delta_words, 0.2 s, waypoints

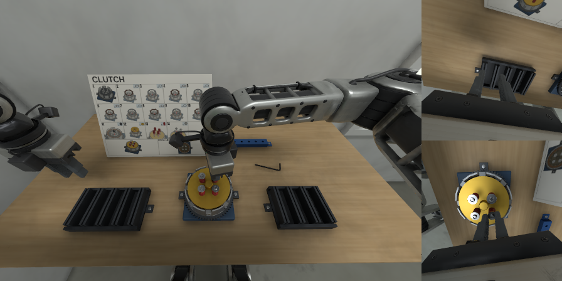R 12 348 200, 0 100 1, -21 -1 98, 15. L -360 328 191, 0 100 0, 100 0 0, 30. Base. Head 0 47. Camera 1310, 0 73 68, 100 0 0

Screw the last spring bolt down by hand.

R right 0 ccw 30 B500500500
